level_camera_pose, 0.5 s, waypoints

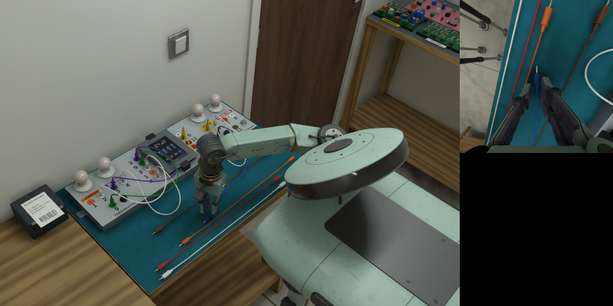R -8 1204 981, 0 100 0, -90 0 44, 18. Base. Camera 2112, 3 70 71, 100 -5 0
R498801495500600500410500544018 B500500500

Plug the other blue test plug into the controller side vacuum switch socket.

R498807495500600500410500543018
